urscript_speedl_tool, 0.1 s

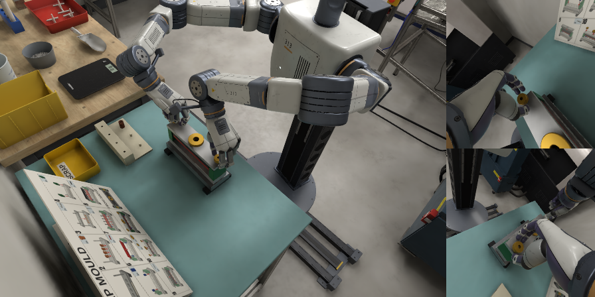R -123 710 664, 0 100 0, 92 0 -40, 33, tips 15 22 124, 24 70 125, 7 71 126, -10 40 66, -22 39 60. L 19 711 509, 0 100 0, -51 0 86, 33, tips 15 -23 124, 24 -71 125, 6 -71 125, -10 -40 66, -21 -39 59. Base. Camera 1709, 4 79 61, 100 -5 0

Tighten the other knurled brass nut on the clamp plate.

speedl(in_tool([0.000, 0.000, 0.000, 0.00, 0.00, 0.00]), a=5) # right
rq_move(190) # right
set_thumb([0.001, 0.024, 0.000]) # right
set_index([0.000, -0.020, 0.000]) # right
set_middle([0.000, -0.030, 0.000]) # right
set_ring([0.000, 0.000, 0.000]) # right
set_little([0.000, 0.000, 0.000]) # right
speedl(in_tool([0.000, 0.000, 0.000, 0.00, 0.00, 0.00]), a=5) # left
rq_move(191) # left
set_thumb([0.001, -0.024, 0.000]) # left
set_index([0.000, 0.025, 0.000]) # left
set_middle([0.000, 0.025, 0.000]) # left
set_ring([0.000, 0.000, 0.000]) # left
set_little([0.000, 0.000, 0.000]) # left
set_base([0.000, 0.000, 0.00])
